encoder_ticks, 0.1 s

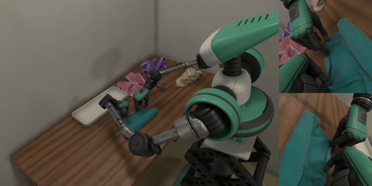R joints 69 35 -77 96 70 -50 -8, 508 4 800, 1 2 -100, 43 90 2, 20, tips 15 22 124, 15 71 125, 6 43 74, -10 40 66, -21 39 60. L joints 56 29 -45 72 85 -78 -69, 555 112 794, 2 -4 -100, 4 100 -4, 0, tips 7 -43 123, 18 -48 125, 6 -45 63, -10 -43 56, -22 -42 51. Torso joints 222. Base. Camera -70 814 1708, 46 -63 -62, -83 -56 -4
2836,2446,1170,3137,2850,1484,1960,20,15,22,124,15,71,125,6,43,74,-10,40,66,-21,39,60,2690,2381,1536,2862,3017,1155,1263,0,7,-43,123,18,-48,125,6,-45,63,-10,-43,56,-22,-42,51,222,0,0,2048

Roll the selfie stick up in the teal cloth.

2831,2445,1168,3136,2845,1488,1961,20,15,22,125,15,71,125,6,44,74,-10,40,66,-21,39,60,2690,2381,1535,2862,3017,1156,1262,0,19,-70,110,22,-23,111,6,-45,63,-11,-44,55,-21,-41,51,222,0,0,2048
